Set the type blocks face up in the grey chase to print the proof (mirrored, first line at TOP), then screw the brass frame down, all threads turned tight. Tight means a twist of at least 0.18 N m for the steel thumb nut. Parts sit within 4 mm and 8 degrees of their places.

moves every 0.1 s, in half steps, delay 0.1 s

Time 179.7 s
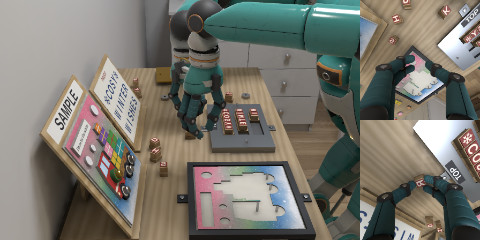C529 R505632497502600498576497435015t500483645i512516647m488514646e528570569 L513614446500600500579499562021t500519645i512482647m488482647e578551408

Rt500501500i500499500m500499500
Rt500499500i500501500m500501500
Rt500498500i500502499m500502500
Rt500496500i500504499m500504500
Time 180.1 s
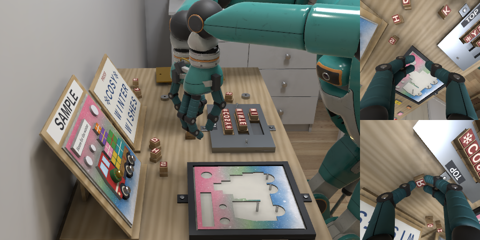C529 R505632497502600498576497435017t500482646i512517647m488515646e528570569 L513614446500600500579499562021t500519645i512482647m488482647e578551408

Rt500495500i500505500m500505500
Rt500495500i500505500m500506500
hold
Rm500503501
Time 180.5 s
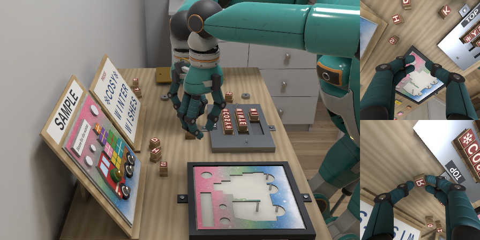C529 R505632497502600498576497435028t500477646i512522647m488521646e528570569 L513614446500600500579499562021t500519645i512482647m488482647e578551408

hold
R500496500
R502480500
R508460497500498500500
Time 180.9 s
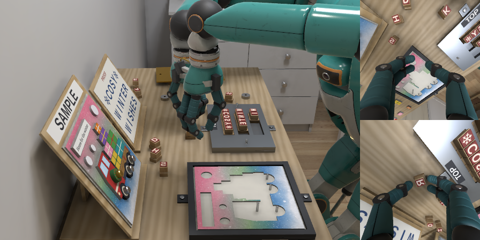C529 R505630497502600498576497435029t500476646i512523647m488522647e528570569 L513614446501600500579499562021t500519645i512482647m488482647e578551408

R536450484500490500500
R568452468500480502500
R597468453502470502500e508472466
R611490447504464501500e510482454
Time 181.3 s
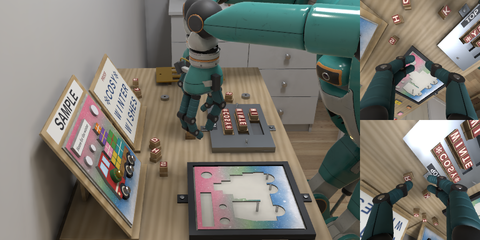C529 R521621489501600499586499449029t500476646i512523647m488522647e529564565 L513614446500600500579499562021t500519645i512482647m488482647e578550408

R607502449504466501500e511492447
R590504458502472502500e510500454
R564504471500480500500e509498468
R536506484500488500500
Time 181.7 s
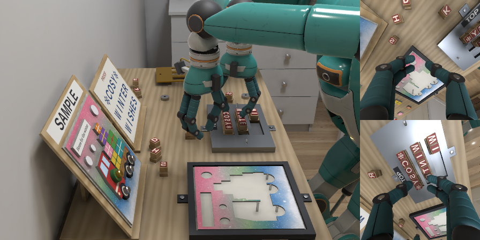C529 R538622481500600501594500466029t500476646i512523647m488522647e531563556 L513613446500600500579499562021t500519645i512482647m488482647e578551408

R515506493
hold
R500500500
hold
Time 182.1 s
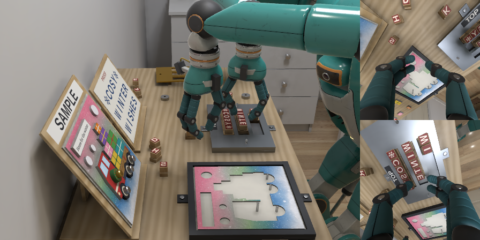C529 R540622481500600501595500467029t500476646i512523647m488522647e532563555 L513614446500600500579499562021t500519645i512482647m488482647e578551408

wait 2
R500516500t500503499i500498499m500497499
R502530500t500512496i500491497m500491497
R502532500t500503499i500498499m500497499
R500526500t500511497i500491498m500491498
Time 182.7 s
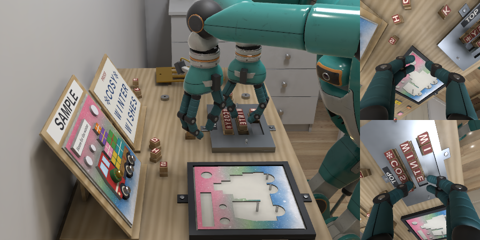C529 R540626481500600501595500467018t500483644i512518645m488517645e531565554 L513614446500600500579499562021t500519645i512482647m488482647e578551408

R500524500t500497502i500501502m500502502
R500518500t500503500i500498500m500497500
Rt500494503i500503502m500504502
Rt500495502m500503501
